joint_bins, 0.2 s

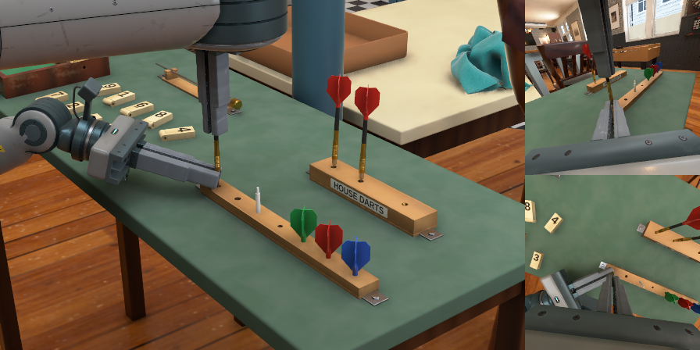R joints 90 14 -92 89 -90 88 52, 616 6 963, 0 -1 -100, 39 -92 1, 5. L joints 5 13 -25 120 -157 43 -6, 608 11 881, 77 -59 -26, -61 -80 1, 6. Torso joints 722. Base. Camera 156 -1024 1432, 41 80 -44, 88 -47 -2

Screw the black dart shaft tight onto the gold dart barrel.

128 128 129 128 128 129 212 0 128 128 128 128 128 128 128 0 128 128 128 128
